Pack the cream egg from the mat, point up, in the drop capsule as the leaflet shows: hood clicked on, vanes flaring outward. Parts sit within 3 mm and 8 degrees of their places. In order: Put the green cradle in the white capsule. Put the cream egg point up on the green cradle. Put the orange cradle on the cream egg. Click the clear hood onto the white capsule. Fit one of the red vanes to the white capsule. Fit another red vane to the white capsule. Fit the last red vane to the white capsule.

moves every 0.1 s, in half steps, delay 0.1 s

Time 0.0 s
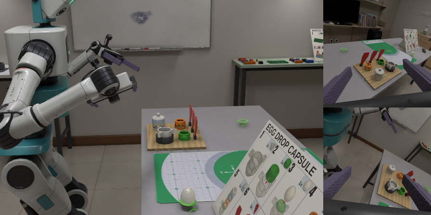C517 R459582548497541591593467518128e393586478 L459582690570527434443464426128e353605714

hold
B502500495
B505500483
B510500468
L503500498 B516499453
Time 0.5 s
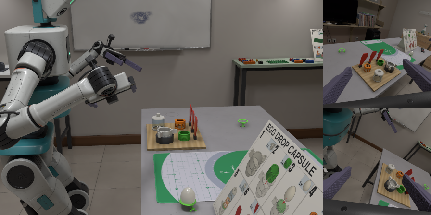C517 R458582545500542591593467515128e392586478 L464582687568527431441464428128e357606714

R500500497 B520499441
B522499434
B522499431
L500500500 B522498432
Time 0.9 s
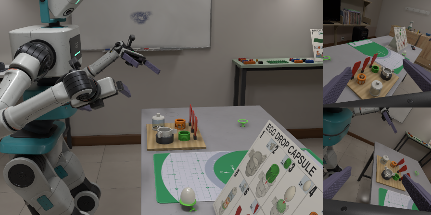C517 R456582533514541590594467500128e378586477 L483582672556527422430464438128e384605716

B520498438
B517499447
B513500460
R500500503 B508500475
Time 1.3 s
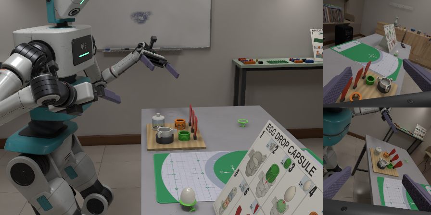C517 R449582518532541585592467481128e363586479 L505582648539527412419464454128e414605713

L498500504
hold
hold
hold
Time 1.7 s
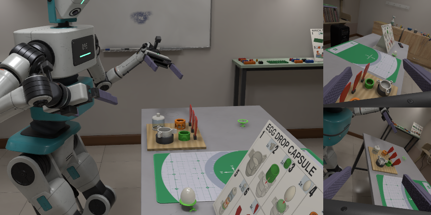C517 R448582516535541584592467479128e360586480 L507582645536527411418464456128e420605711

hold
hold
R503502500500500500460 L502500499500500500460
R513510497498504501460 L504506489503498500460
R526518495497510502460 L510514477508494501460
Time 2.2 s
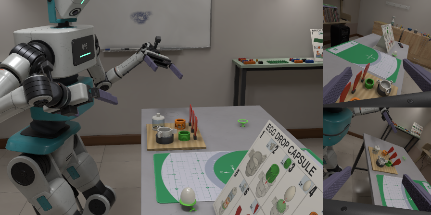C517 R448582516534541584592467479128e360586479 L507582645536527411418464456128e420605711

R545530490495516504460 L518522461514490502500
R562542485494522505470 L525530447518486504500
R580554478493530508500 L531540435525480506461
R590560473490536510500 L533546426529474508500e560476509
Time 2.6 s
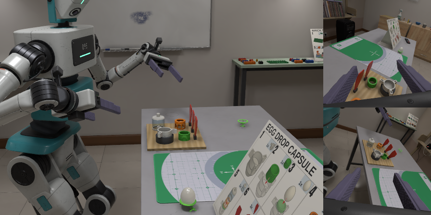C517 R458588514542545579590469470071e361585478 L511587637542536417422467447088e423604713

R595558466489538511500e519468475 L532546424533470510500e591482490
R596554460490542513500 L533546428534468514500e616492457
R594552454493544513500 L534546430535468518500e630504419
R588546454493544513500 L531544435533468520500e626506391
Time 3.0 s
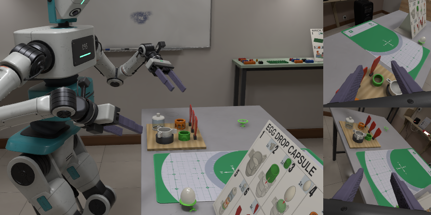C517 R478601507557555562581474448068e366578473 L518597621553558438438477425070e441600710

R568534460494536512500 L521538453527474515500
R548520470496528508500 L512532470520482512500
R537514476498524507500 L507530479514486512500e540494451
R536516477498524507500e529452485 L507532479513486513500e538484465
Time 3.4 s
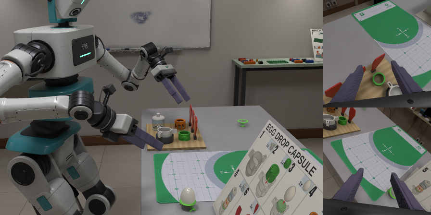C517 R493609499565563543568479429068e374566467 L523606610555575462456488411070e462601690

R535516473496524508500e529478492 L506536482513486513500e536478472
R535516470497526510500e528524501 L503544488513486513500e531478478
R538516468499530511500e533554507 L501552492514486515500e528478481
R539518469500532513500 L501554494514484515500e527478479
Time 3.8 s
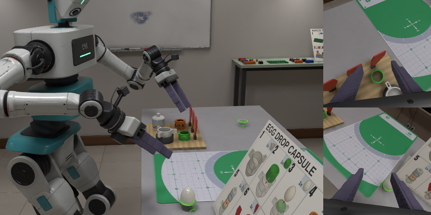C517 R500612493567568530555482419068e380563465 L524614607551583476467493406070e469597684

R543518461500542516500 L499560496511484514500e522478486
R547520453500552520500 L497564500508486514500e518478496
R545518454504560522500 L498554504506492511500e512482503
R539516459507564522500 L500538503e503492508
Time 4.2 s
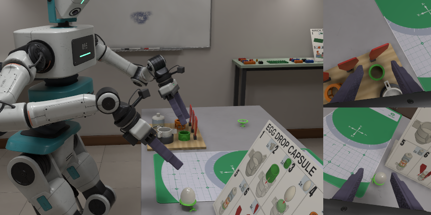C517 R509616485564576510529487405068e392575468 L524627606543590490479499402070e474592680

R531516471508566524500 L498518501
R524516482510564523500
R517518492511556517500 L500500500500500500500
R513516500511546514500
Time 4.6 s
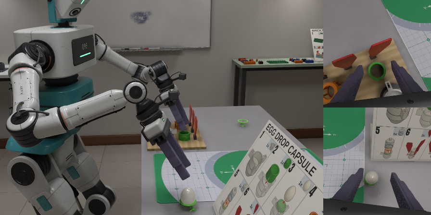C517 R517620478550586488484496401068e412583475 L524632606542590491480500402070e475591681

R508514504507534509500
R507510505505522506500
R502506503504512502500
hold
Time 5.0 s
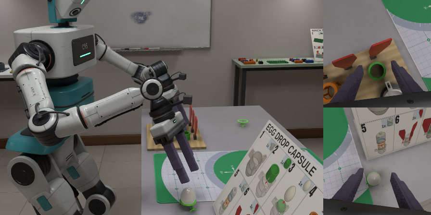C517 R519623478538591482458499409068e422585480 L524632606542591492480500402070e475591681

hold
hold
R498514504 L500516503
R498530507 L497530505
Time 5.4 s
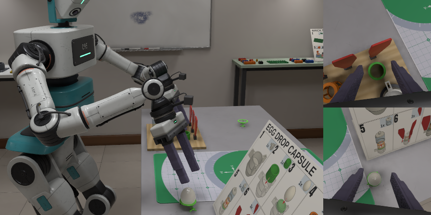C517 R519623479538591482456500410068e422585480 L524632606542591492480500402070e475591681

R498544507 L497534505
R497552505 L500530503
R498554504 L501518502
R498550501 L500506500
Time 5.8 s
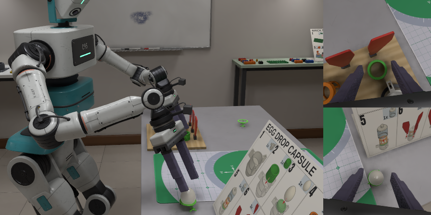C517 R518632480538591482456500410068e420588481 L524639607542591492480500402070e473593683

R500540500
R502530499
R500518500
hold
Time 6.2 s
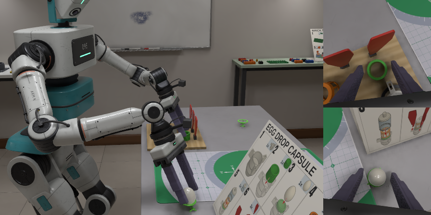C517 R519641480538591482456500410068e419591483 L524639607542591492480500402070e472594683

hold
hold
R500498500500500500472 L500500500500500500460
L500500500500500500460
L500500500500500500460
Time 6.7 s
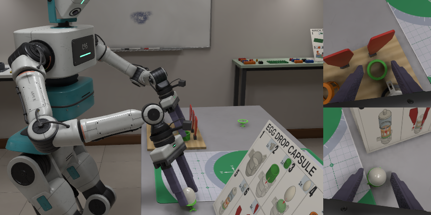C517 R518641480538591482456500410068e419591483 L524639607542591492480500402070e472594683

hold
L500500500500500500460
L500500500500500500460
R500498500500500500496 L500498500500500500490
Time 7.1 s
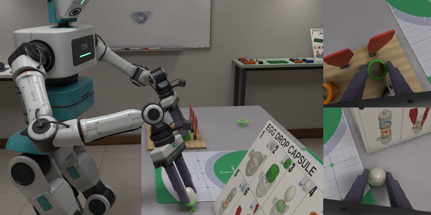C517 R518641480538591482456500410043e419591483 L524639607542591492480500402048e472594683

R500486500 L500484500500500500490
R501468502 L500462500500502500490
R496450508500498500500 L502436499500506500500
R492442522500494500500 L496420498500512500500
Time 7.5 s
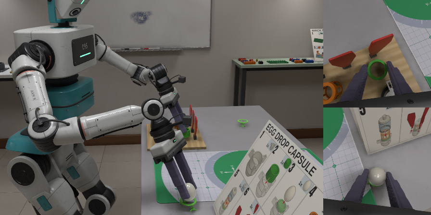C517 R518637481538591482457500410043e419590482 L524634607542590491479500402048e473592683

R479448554500490500500 L465420492500522500500
R468460589501486502500e498508504 L434434483500528500500e517462515
R462466604500484503500 L417470481501524502500e510476513
R460466608500482503500 L415506483501518502500
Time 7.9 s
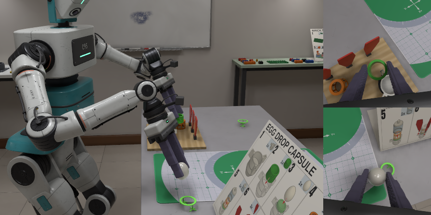C517 R513626495540590485465500406043e419589481 L514618605541590484463500407048e477585685

R461466609501478502500 L438528485500512503500
R459464610501478502500e521494507 L465530492498508501500
R461464612501478502500e528478501 L486526498
R459464610501478502500e537468502 L497518500
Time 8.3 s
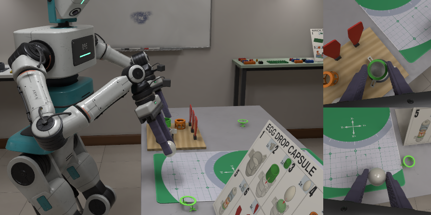C517 R505618518542590491479500402043e422589483 L503623602538590481455500410048e475587686

R460466608501480502500e544462504 L500512500
R462468604501482502500e551456506
R466472590501486502500e550454509
R472476575501488502500e546454510
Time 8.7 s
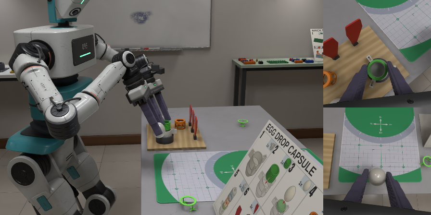C517 R496611541543590496493499400043e431581484 L502626602538590481456500410048e474588687

R479482554e535462508
R487490535503496500500e522470506
R494496518e510484503
Re503494500
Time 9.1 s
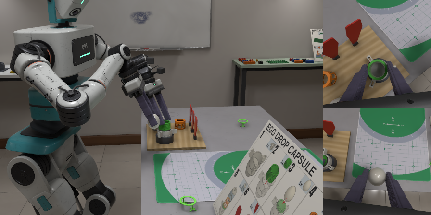C517 R493607551543590499498500400043e439573486 L503625602538590481456500410048e474588687

hold
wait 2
L500502500
L500504500
L500506500
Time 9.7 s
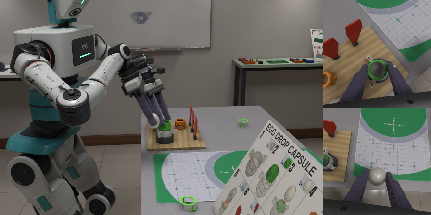C517 R493607551542591500498500400043e439572486 L503625602538590481456500410048e474588687

L500508500
L500510500
hold
hold
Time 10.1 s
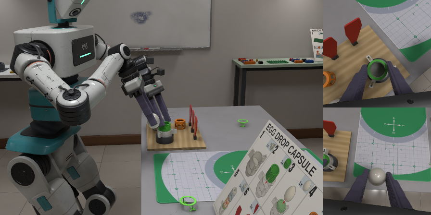C517 R493607551542591500498500400043e439572486 L503627602538590481455500410048e474589687

hold
L498508501
L498516501
L500520500
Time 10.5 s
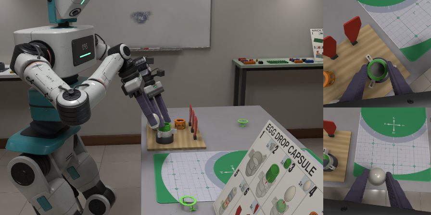C517 R493607551542591500498500400043e439572486 L502628603538590481455500410048e474589687

L500518500
hold
hold
L499500498
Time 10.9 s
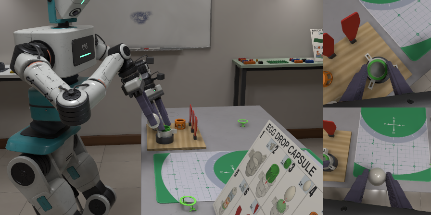C517 R493607551542591500498500400043e439572486 L502631603538590481456500410048e472590688

hold
hold
hold
L500500500500500500516
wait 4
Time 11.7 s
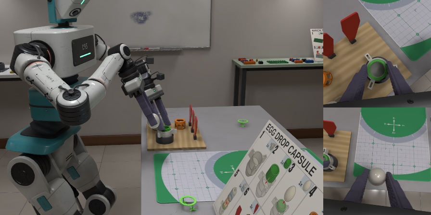C517 R493607551542591500498500400043e439572486 L502631602538590481456500410054e472591688

hold
R501502507500498500500 L500492500
R503504520500496500500 L500480500
R508510539500494500500 L502462503
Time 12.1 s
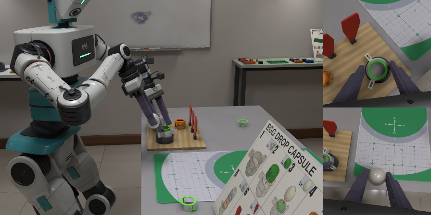C517 R493608552542591500499500400043e439572486 L502630602538590481456500410064e473590688

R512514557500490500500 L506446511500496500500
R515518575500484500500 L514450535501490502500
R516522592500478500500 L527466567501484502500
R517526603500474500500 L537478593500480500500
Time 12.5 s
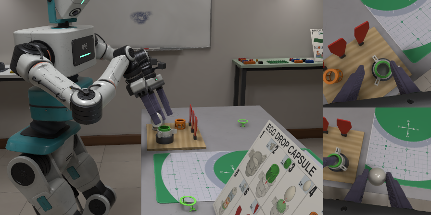C517 R496611566542591504508500400043e446574494 L505620608539591483460500408064e475586688

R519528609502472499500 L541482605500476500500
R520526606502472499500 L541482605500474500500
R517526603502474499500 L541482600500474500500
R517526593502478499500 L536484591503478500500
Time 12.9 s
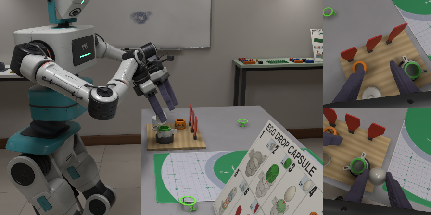C517 R500617589540591512528500404043e455577509 L514616630541591490477499403064e469580704

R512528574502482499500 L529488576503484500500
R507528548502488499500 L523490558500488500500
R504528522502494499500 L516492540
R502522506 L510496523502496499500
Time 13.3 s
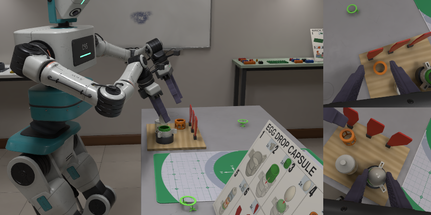C517 R502623603539591516539500408043e459578521 L520613645542591495488499401064e462575713

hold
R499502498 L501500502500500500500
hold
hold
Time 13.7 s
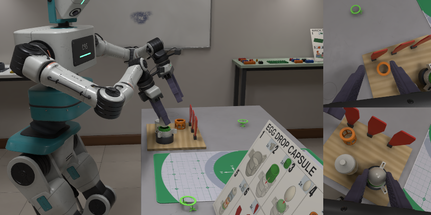C517 R502625603539591517540500408043e458580521 L521613647542591495489500401064e461574715

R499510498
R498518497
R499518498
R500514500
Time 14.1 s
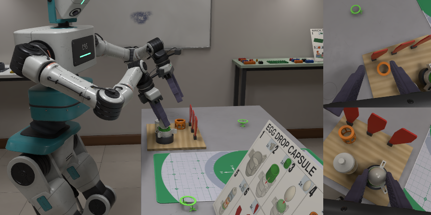C517 R502628603539591517539500408043e458581520 L521613647542591495489500401064e461574715

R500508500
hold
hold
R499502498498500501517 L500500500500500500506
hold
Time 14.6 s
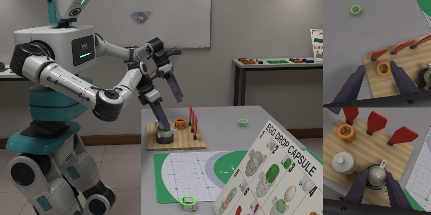C517 R502629603539590517539500408043e457581520 L520613647542591495489500401064e461574715

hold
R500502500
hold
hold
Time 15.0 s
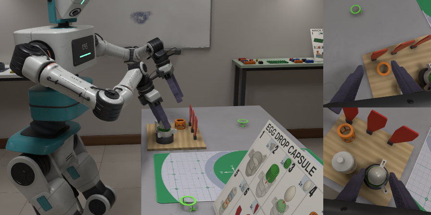C517 R502629603539591516539500408060e457581520 L520613647542591495489500401070e461574715

R500490500 L499508496
R500476500 L500526490500502500500
R500456497500502500500 L499546483500504500500
R498438491500504500500 L498564478500506500500
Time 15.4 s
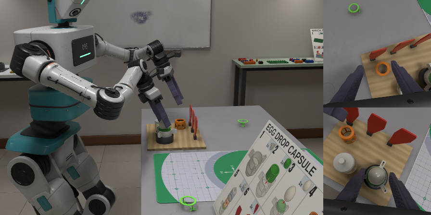C517 R502627603539591516539500408060e458580520 L520616646542591495489500401070e461575715

R494438467500510500500 L498566481
R488458426500520500500 L500552490500502500500
R483476394500526500500 L499532496
R479488382501528502500
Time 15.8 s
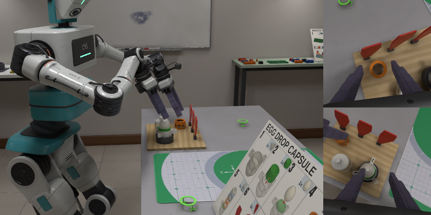C517 R500615595540590513532500405060e458576515 L520628643541591494486500401070e460580713

R478494378501530502500
R478494378498532501500
R478496378498532501500 L500500500
R479496379498530501500
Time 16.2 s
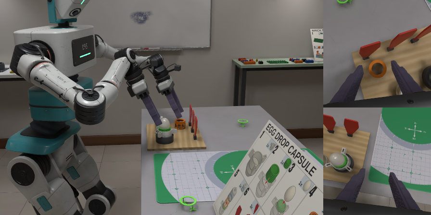C517 R495612566543590504507501400060e448576497 L520630642542591494486500401070e459581713

R478494378498530501500
R478494380498528501500
R481494391498524501500
R484496408498518501500
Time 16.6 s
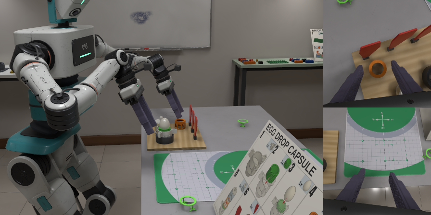C517 R490611539542590495486501401060e432573481 L520630642542591494486500401070e459581713

R487496431498512501500
R490498452498508501500
R495498471
R499500488500502500500
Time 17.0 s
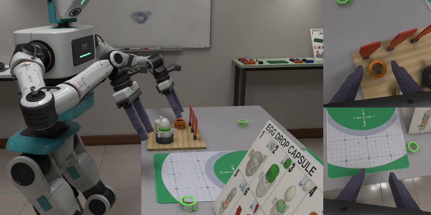C517 R487610526541591491478500403060e420570472 L520630642542591494486500401070e459581713

hold
R500500500
hold
L500510500
L503528500
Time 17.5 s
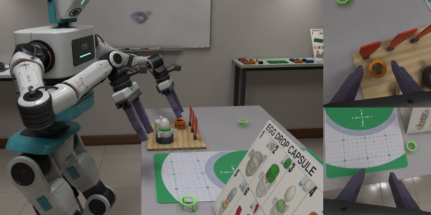C517 R487610525541591491477500403060e419569472 L520630642542591494486500401070e459581713

L503540500
L500542500
L498530501
hold
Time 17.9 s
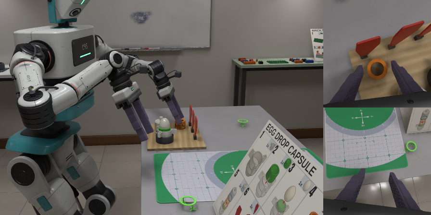C517 R487610525541591491477500403060e419569472 L520638642541591494486500401070e458583713

L501502502
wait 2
L500500500500502500460
L500500500500502500460
L500500500500500500460
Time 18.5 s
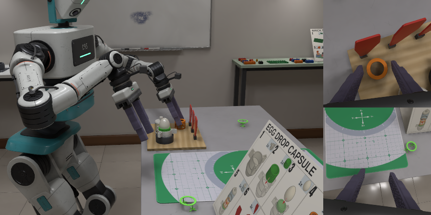C517 R487610525541591491477500403060e419569472 L520639642541591494485500401070e457583713

hold
L500500500500500500460
L500500500500500500490
L500492500500500500490
L500476500500500500490
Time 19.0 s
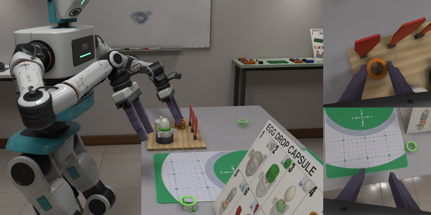C517 R487610525541591491477500403060e419569472 L520639642541591494485500401050e457583713

L497458492502502499500
L491444479500508500500e519482495
L480438455500512500500
L467440429500514500500
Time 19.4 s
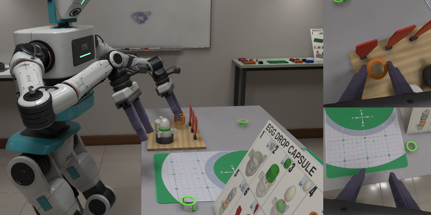C517 R487610525541591491477500403060e419569472 L520631640542590493482500402050e460581713

L459442412500518500500
L457442406501520502500
L456442405501520502500
L459444405498518501500e562470426
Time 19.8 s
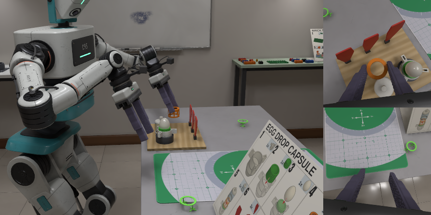C517 R487610525541591490477500403060e419569472 L511618623541591488470500405050e470582701

L463462417498518501500e552452444
L469490435500516500500e534468458
L480514458498512501500
L492526481
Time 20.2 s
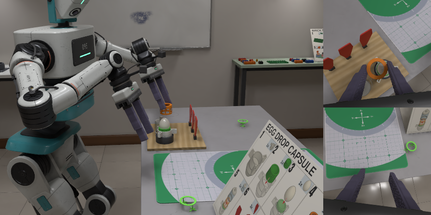C517 R487610525541591490477500403060e419569472 L504610607539591483459501409050e481576687

L499524496
hold
hold
L500500500
